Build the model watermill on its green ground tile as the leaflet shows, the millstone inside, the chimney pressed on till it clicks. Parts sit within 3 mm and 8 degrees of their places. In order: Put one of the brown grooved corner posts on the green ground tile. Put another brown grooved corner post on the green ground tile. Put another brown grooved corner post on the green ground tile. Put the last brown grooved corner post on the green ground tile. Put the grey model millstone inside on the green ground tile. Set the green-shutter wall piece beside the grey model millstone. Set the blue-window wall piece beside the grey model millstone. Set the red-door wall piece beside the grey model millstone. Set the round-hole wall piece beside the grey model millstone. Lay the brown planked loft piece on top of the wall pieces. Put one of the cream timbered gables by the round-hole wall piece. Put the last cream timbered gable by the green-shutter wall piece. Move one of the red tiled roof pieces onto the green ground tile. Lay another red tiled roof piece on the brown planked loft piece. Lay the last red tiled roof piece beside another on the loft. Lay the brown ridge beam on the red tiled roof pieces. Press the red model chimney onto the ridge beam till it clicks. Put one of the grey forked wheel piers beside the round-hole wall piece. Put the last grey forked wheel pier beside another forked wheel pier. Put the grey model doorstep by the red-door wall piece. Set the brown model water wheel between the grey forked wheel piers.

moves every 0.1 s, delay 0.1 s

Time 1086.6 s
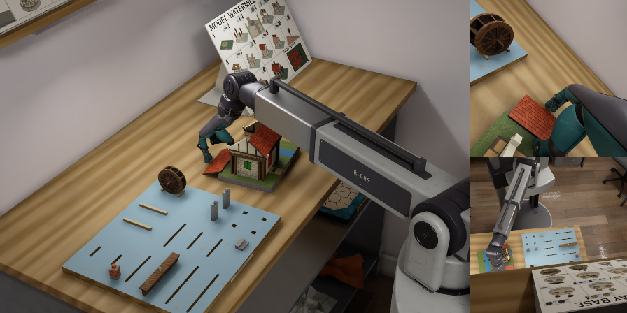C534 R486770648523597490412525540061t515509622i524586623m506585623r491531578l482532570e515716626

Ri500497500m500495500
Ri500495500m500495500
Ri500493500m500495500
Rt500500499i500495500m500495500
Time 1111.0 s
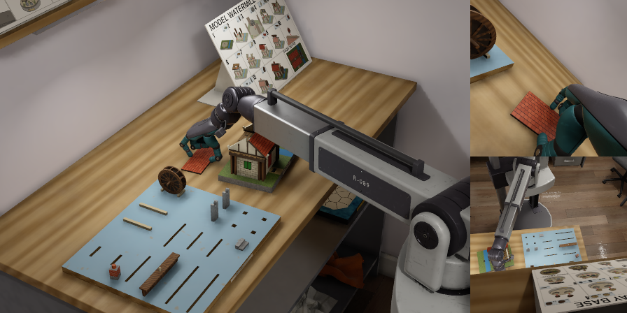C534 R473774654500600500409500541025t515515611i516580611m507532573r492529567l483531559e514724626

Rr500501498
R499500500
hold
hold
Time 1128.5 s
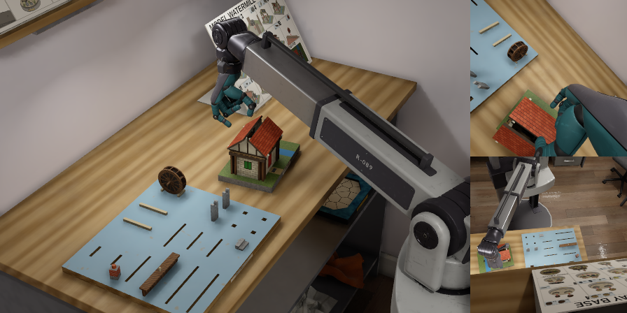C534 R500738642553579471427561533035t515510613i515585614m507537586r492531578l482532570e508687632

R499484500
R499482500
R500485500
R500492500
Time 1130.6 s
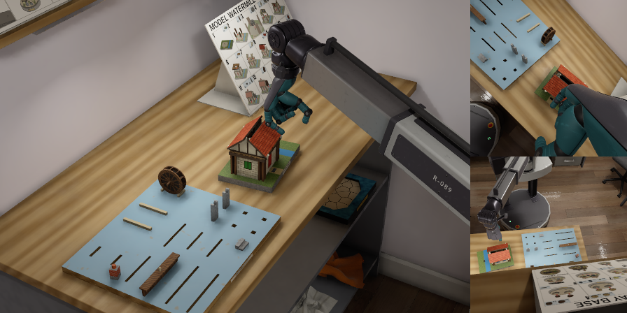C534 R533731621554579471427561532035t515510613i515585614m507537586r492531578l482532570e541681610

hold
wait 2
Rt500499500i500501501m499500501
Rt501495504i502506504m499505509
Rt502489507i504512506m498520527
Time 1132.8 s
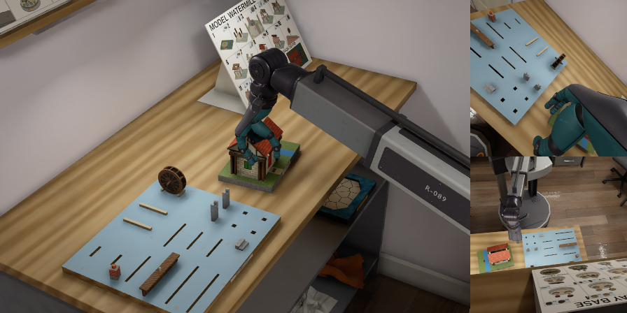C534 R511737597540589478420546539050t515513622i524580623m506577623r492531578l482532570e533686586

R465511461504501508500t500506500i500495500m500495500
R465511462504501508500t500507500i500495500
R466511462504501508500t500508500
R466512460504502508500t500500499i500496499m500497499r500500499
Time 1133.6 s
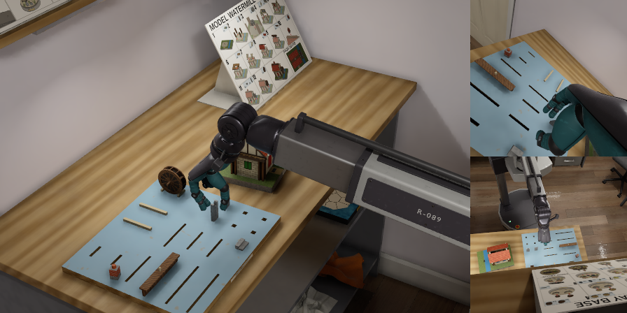C534 R481747564520597488415523547032t515523622i524570623m506570623r491531578l481532570e519696551

R466512461504501508500t500501500i500501500
R466512461504501508500i500501500
R466512462504502508500
R467512463504502508500
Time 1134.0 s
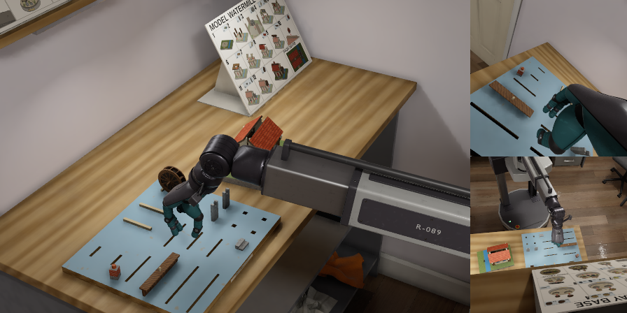C534 R467752548509599494414511549030t515525622i524570623m506570623r491531578l482532570e512702535

R471512467504501507500
R478511475503500505500
R485510484501500503500
R492510492500500502500
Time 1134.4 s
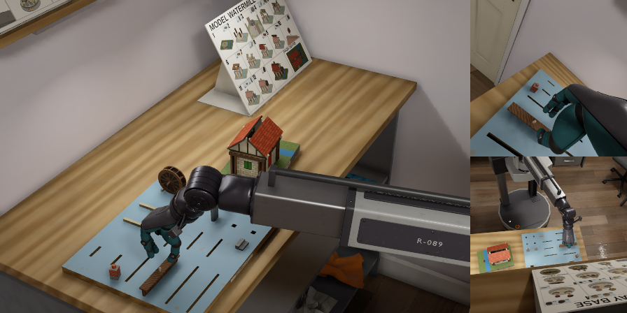C534 R455757536501600499414501551030t515525622i524570623m506570623r491531578l482532570e505708521

R498507499
R500504501
R500503501
hold
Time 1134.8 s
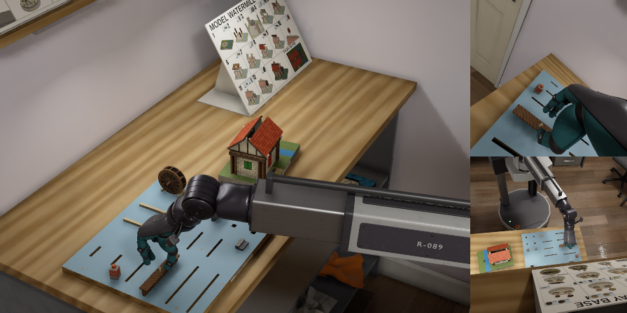C534 R454760535500600499414500551030t515525622i524570623m506570623r491531578l482532570e504711519

hold
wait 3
R501499502
hold
hold
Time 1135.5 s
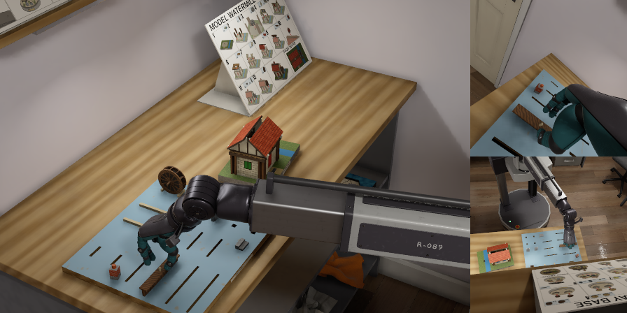C534 R454760535500600499414500551030t515525622i524570623m506570623r491531578l482532570e504711519

hold
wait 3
R499507500
R499513500
R500515500
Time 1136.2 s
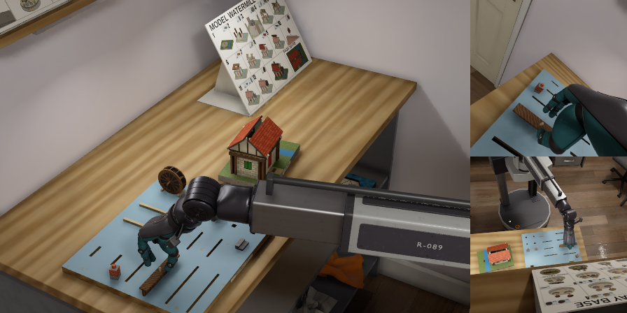C534 R454762535500600499414500551030t515525622i524570623m506570623r491531578l482532570e504712519

R500513500
R500507500
R500503501
hold
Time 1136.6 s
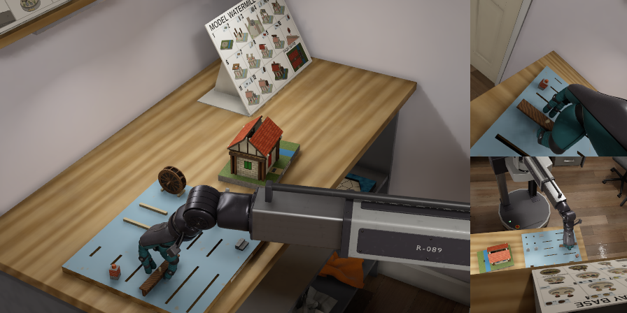C534 R454766535500600499414500551030t515525622i524570623m506570623r491531578l482532570e504716519

Rt500504500i500498500m500497500
Rt500505500i500497500m500495500
Rt500505500i500497500
Rt500504500i500497500m500495500
Rt500504500i500496500m500495500
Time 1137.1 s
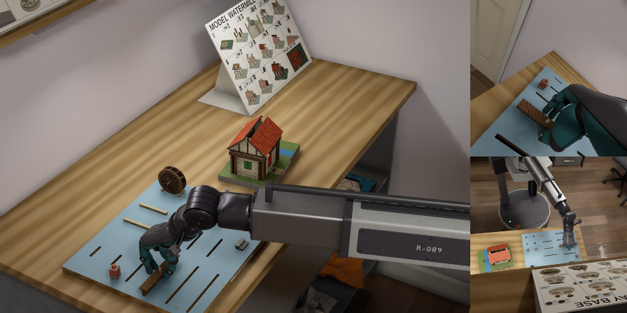C534 R454766535500600499414500551022t515529622i524568623m506566623r491531578l482532570e504717519

Rt500504500m500495500
Rt500499500i500496500m500501500
Ri500496500m500501500
Ri500496499
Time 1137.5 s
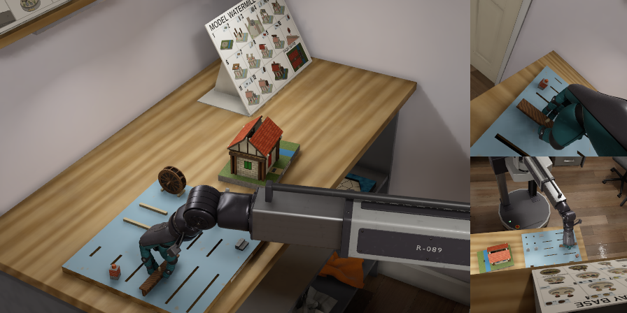C534 R454766535500600499414500551018t515531623i524564623m506563623r491531578l482532570e504717519

Rt501508498i500499500m500495499
Rt501514496i499498500m500493498r500499496l501500498
Rt502518494i499496499m500491497l502499496
R500497501t501514495i499493498r500499496
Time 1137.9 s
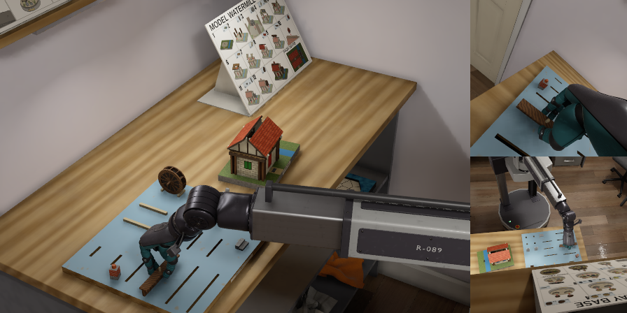C534 R454766535500600499414500551016t515532622i524563623m506563623r491531578l482532570e504717519

R500492501r500499496l502499496
R499488500r500499496l501499496
R499486500r500499496l501499496
R500488501r500499496l501500496
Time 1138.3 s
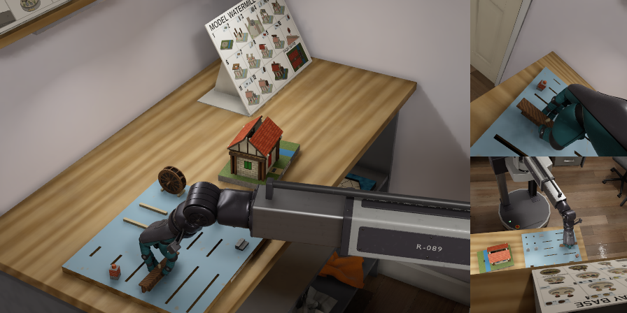C534 R454763535500600499414500551015t515532622i524563623m507563623r491530573l483530564e504714519

R500492501r500499496
R500495501r500499496l501500498
R499497500r500499496l500500498
hold
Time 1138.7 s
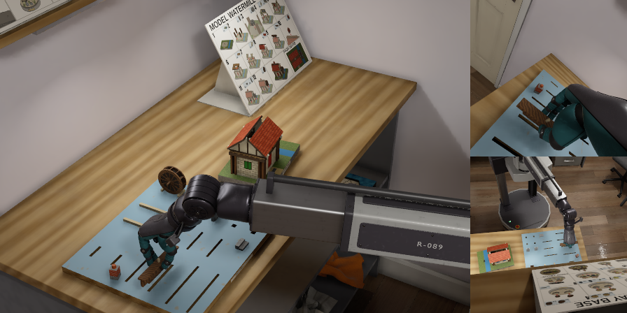C534 R454759535500600499414500551015t515532622i524563623m507563623r492529569l484530560e504711519

R500499501r500500496l500501499
R500499501
hold
hold
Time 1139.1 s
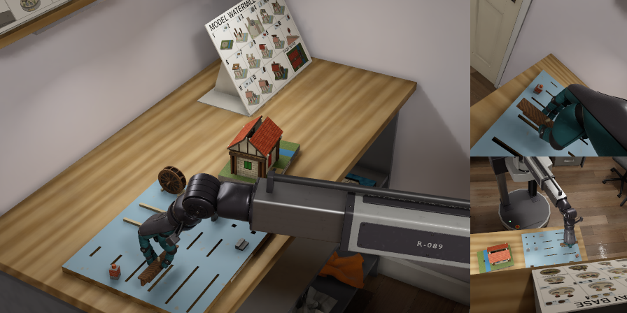C534 R454759535500600499414500551015t515532622i524563623m507563623r492528566l483531557e504711519

Rm499491497r500500497l501500500
hold
hold
R504498508
R508494517
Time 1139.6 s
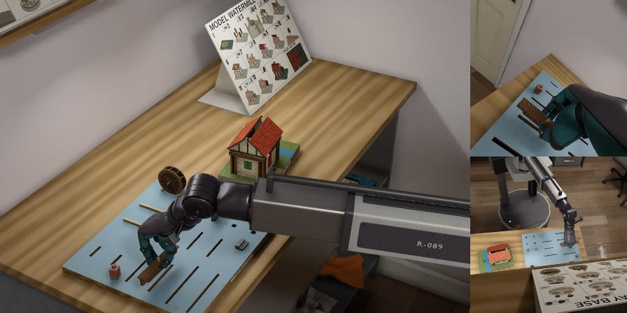C534 R454759535500600499414500551015t515532622i524563623m507562623r492528565l483531556e504711519

R514490529500499500500
R519487537501498500500
R523485544
R525484547500498500500
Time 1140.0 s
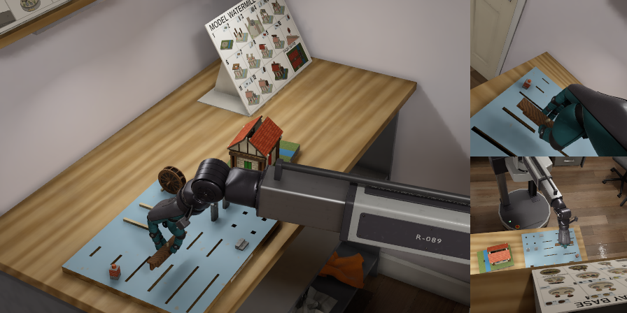C534 R460755545500600499413500550015t515532622i524563623m507562623r492528565l483531556e509708528

R525483549
R525483549500498499500
R524483548
R524483548501499500500
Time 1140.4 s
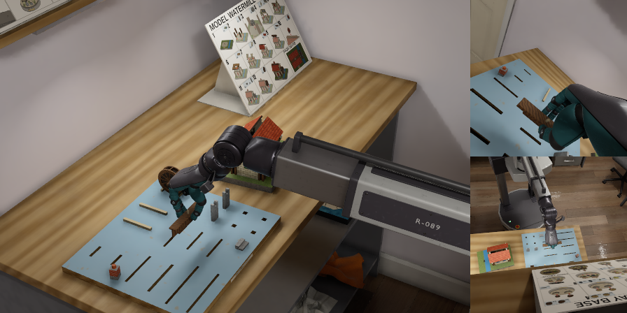C534 R471748565500600499412500547015t515532622i524563623m507562623r492528565l483531556e519702545

R525483549501498500500
R526483549
R525483549500498500500
R525483548
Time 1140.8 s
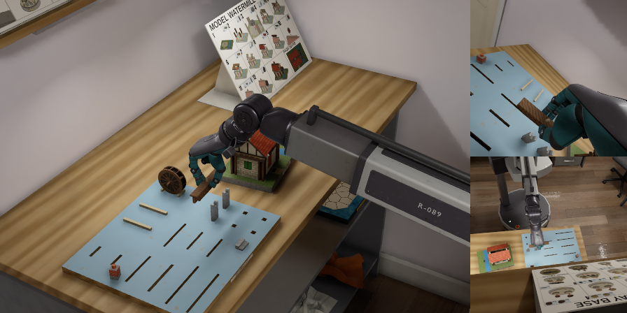C534 R481741585499600500411499545015t515532622i524563623m507562623r492528565l483531556e528696562

R524483548500499499500
R525483548501498499500
R524484548i499494499m499491496r500501498
R525483548500498500500
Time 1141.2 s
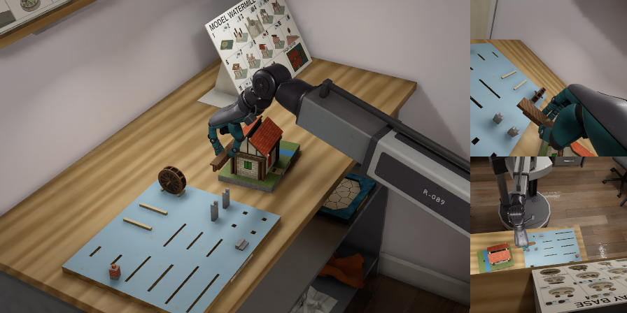C534 R492734605500600500410500543015t515532622i524563623m507562623r492528565l483531556e536689580

R525483549
R524485547500499500500
R522490543501499500500
R520495538501498500500
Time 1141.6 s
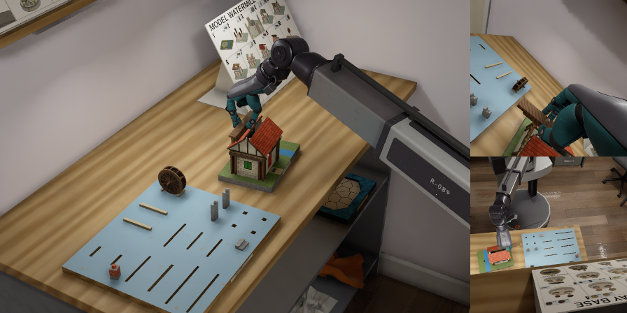C534 R503727625499600500409499540015t515532622i524563623m506562623r492529564l483531556e544683598

R514504528
R509511518
R504513508
R500511502
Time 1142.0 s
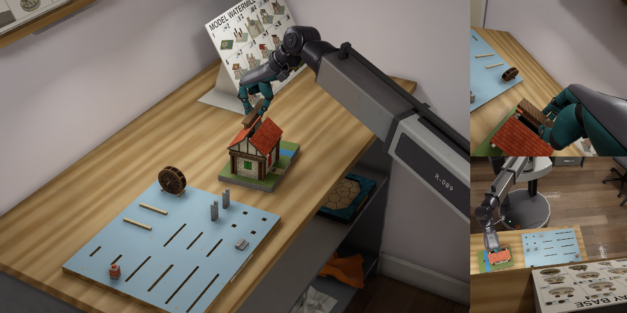C534 R509728638499600501408499539015t515532622i524563623m506562623r492529564l483531556e550684610

R499508500
R499505500
hold
hold
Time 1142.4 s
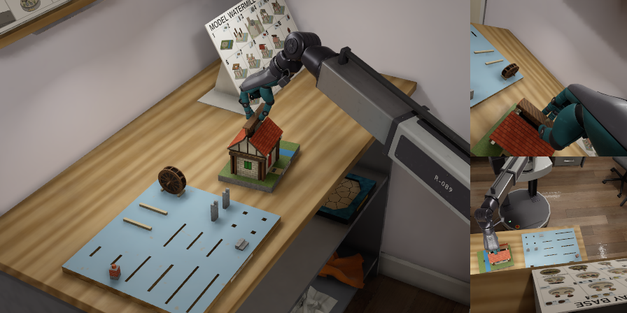C534 R510731638499600501408499539015t515532622i524563623m506562623r492529564l483531556e550687610

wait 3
R499500499
hold
R499500499
hold
hold
Rt500513496
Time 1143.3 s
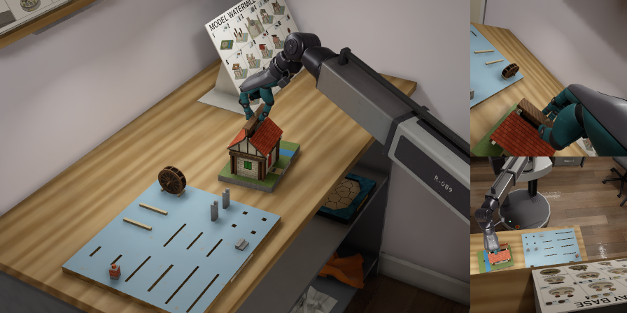C534 R510731638499600501408499539015t515532622i524563623m506562623r492529564l483531556e550687610

hold
hold
R500500499500498501500
R501502499501495503500
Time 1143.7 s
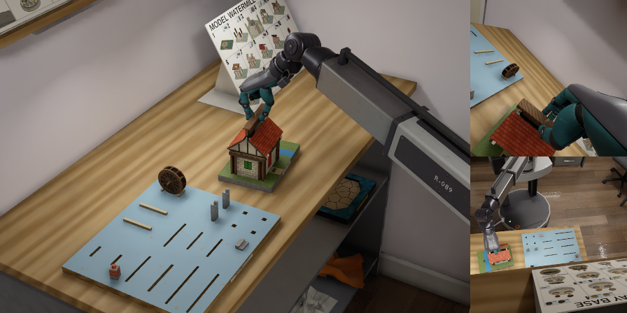C534 R510731638499600501408499539015t515532622i524562623m506562623r492529564l483531556e550687610

R501503499502495504500
R500504499502497502500
R500505498502499500500
R500505498502498499500
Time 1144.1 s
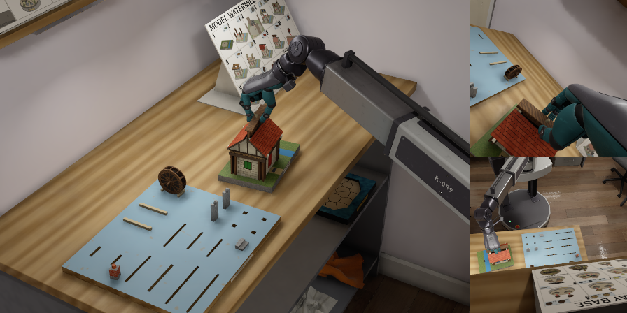C534 R510733638495600503406495533015t515532622i524562623m506562623r492529564l483531556e552689610

R500504498502498499500
R500502499502499499500
R499501500501501499500
R496501501501504499500
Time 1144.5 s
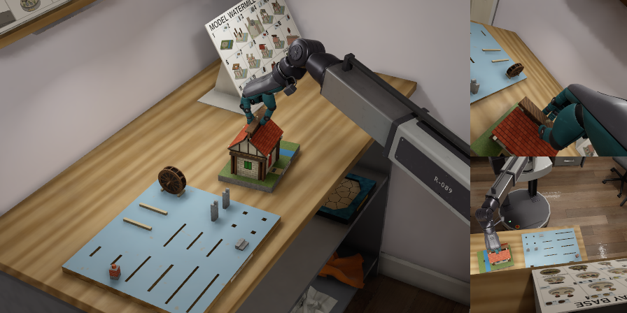C534 R510734637497600506405495532015t515532622i524562623m506562623r492529564l483531556e552690609

R496501501500504500500
R498501501499502501500
R500501501498500501500
R501502501496498502500
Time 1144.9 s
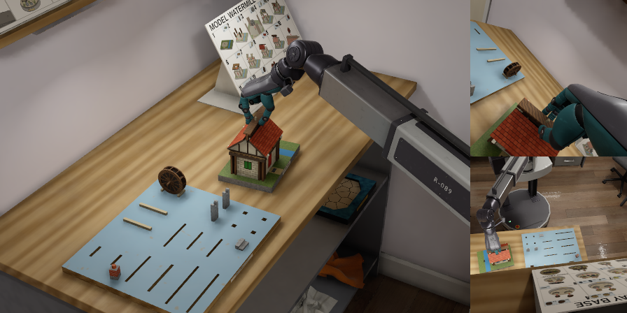C534 R510734638496600505407495536015t515532622i524562623m506562623r492529564l483531556e551691608

R501502501495497502500
R500502502496496502500
R498502502497497501500
R498502501497499501500
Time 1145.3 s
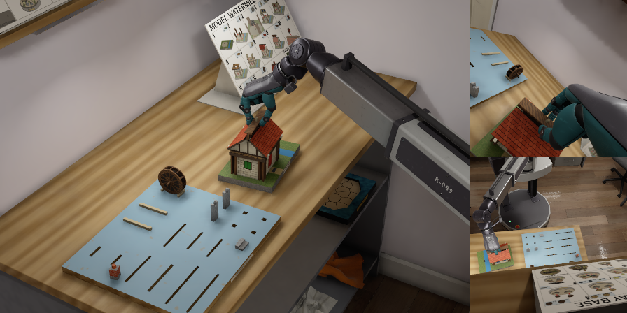C534 R510735638494600499405494531015t515532622i524562623m506562623r492529564l483531556e553692612

R500501500498501501500
R503501498499505500500
R503501498500506500500
hold
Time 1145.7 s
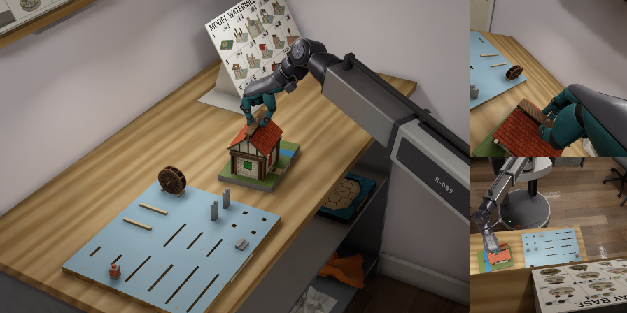C534 R510736638493600497407494535015t515532622i524562623m506562623r492529564l483531556e554692613

R499500500500499500500
R497500501500496500500
R497501501
hold
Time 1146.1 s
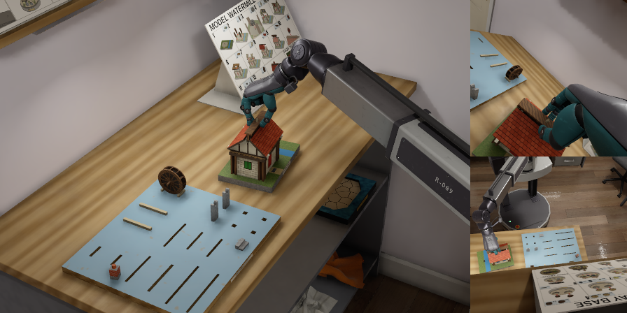C534 R510736638492600497406494534015t515532622i524562623m506562623r492529564l483531556e554693612

R500502500499500500500
R500503500
R500504500
R499503500
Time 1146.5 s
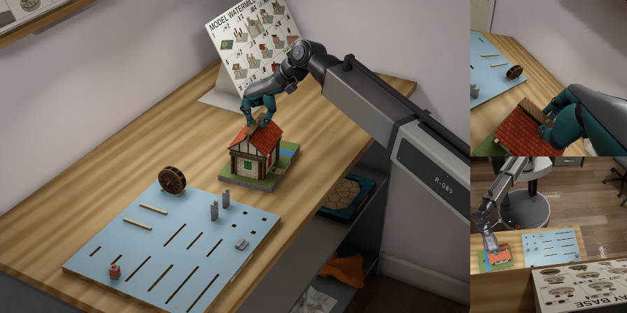C534 R510737638492600496406494534015t515532622i524562623m506562623r492529564l483531556e554693613

R499503500
R499503500
R499500500
hold
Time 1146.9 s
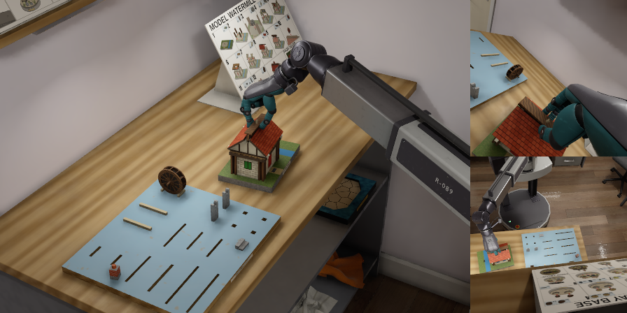C534 R510737638492600496406494534015t515532622i524562623m506562623r492529564l483531556e554694613

hold
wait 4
R500500499
hold
R500501500
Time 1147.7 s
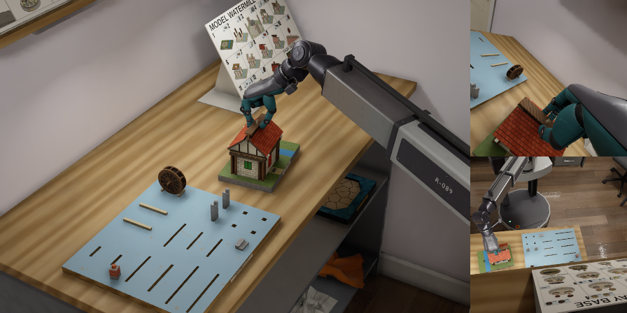C534 R510737638492600496406494534015t515532622i524562623m506562623r492529564l483531556e554694613

R499502500
R499503500
R499500500
hold
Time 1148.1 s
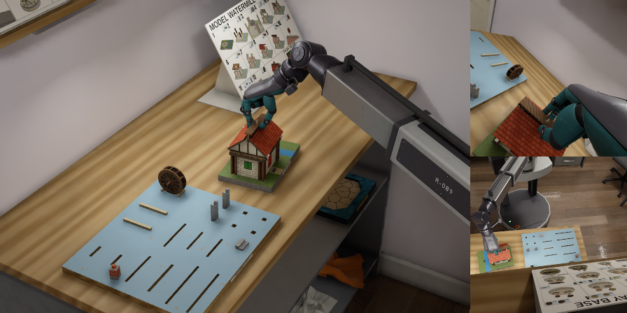C534 R510737638492600496406494534015t515532622i524562623m506562623r492529564l483531556e554694613

hold
hold
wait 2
R500494499
R500487499
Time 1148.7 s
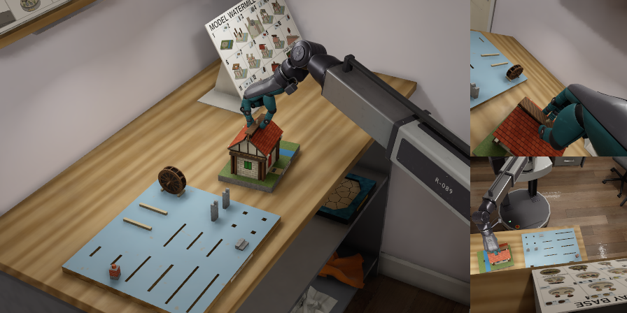C534 R510737638492600496406494534015t515532622i524562623m506562623r492529564l483531556e554694613

R499484500
R499486500
R499491500
hold
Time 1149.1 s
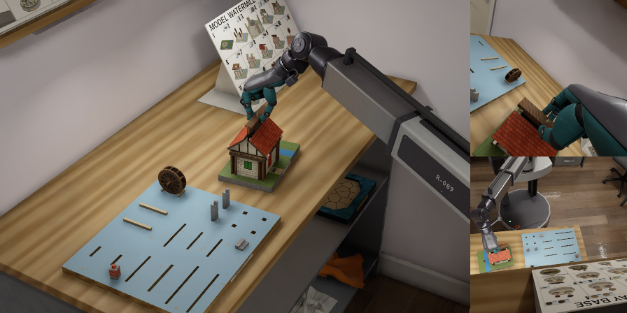C534 R510731638492600496406494534015t515532622i524562623m506562623r492529564l483531556e554689613

hold
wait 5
R499501499502500498500
R498503497507500495500
R498505497509500494500t500513496i499493498
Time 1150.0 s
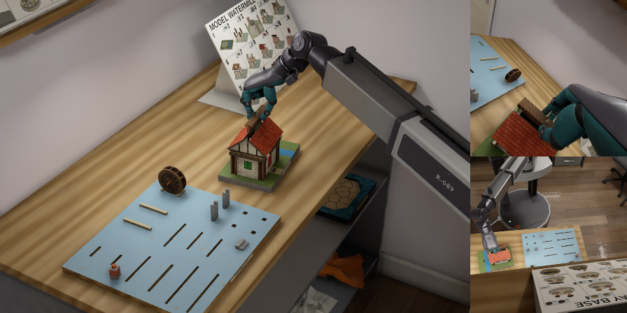C534 R510731638493600497406495534015t515532622i524562623m506562623r492529564l483531556e553688613

R498505497506500496500
R499504499503500498500
R500504499502499499500
R500504498502498499500
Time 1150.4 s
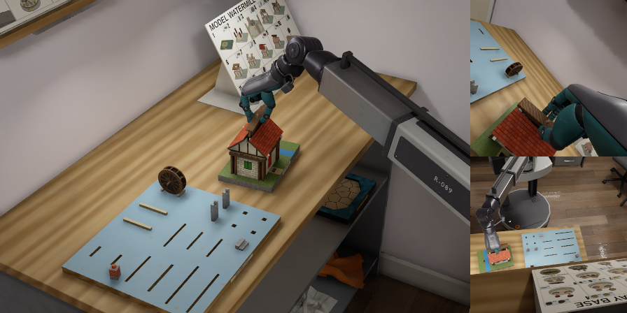C534 R510733637499600506406497533015t514531622i524562622m506562623r492529564l483531556e551689608

R500503498502498499500
R498502499502501499500
R496501501501504499500
R496501501500504500500
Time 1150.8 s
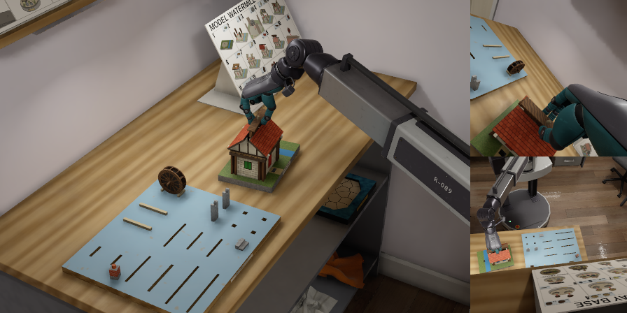C534 R510734637500600509405497532015t514531622i524561622m506562623r492529564l483531556e551690607

R497501501499503501500
R500501501497500501500
R502502501496498502500
R501502502495497502500
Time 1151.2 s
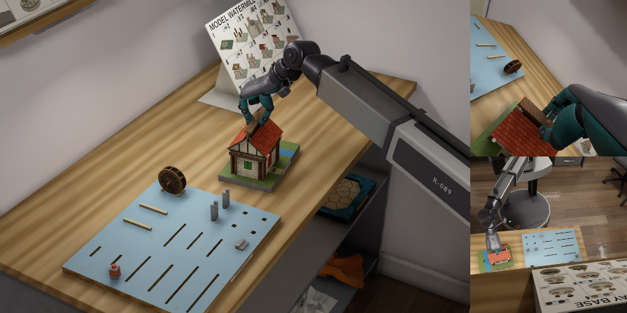C534 R510734637500600507407498536015t514531622i524561622m506561623r492529564l483531556e550690607

R499502502496496502500t502514496i499495499
R498502502497497501500
R499502501498498501500
R500501500498501501500
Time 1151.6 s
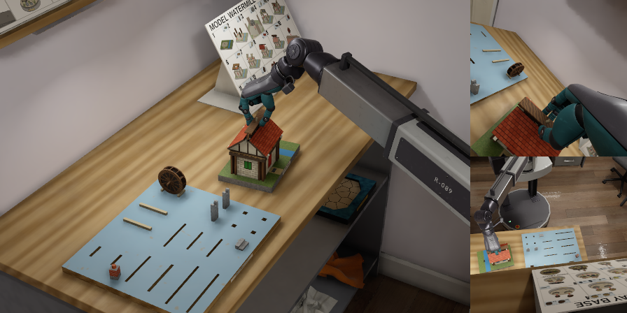C534 R510735638497600502405497531015t515531622i524562623m506561623r492529564l483531556e551691612

R503501499499505500500
R503500498500506500500
R501500498
R499500500500500500500
